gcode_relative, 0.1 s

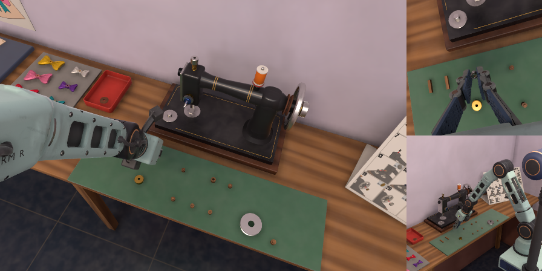R 577 26 75, 44 3 -90, 0 -100 -3, 13. Base. Camera 244 -183 750, 53 12 -84, 31 -95 6

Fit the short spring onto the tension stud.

G91 G1 X4.5 Y-2.7 Z3.9 A0.1 B-4.2 C0.0 S0.3
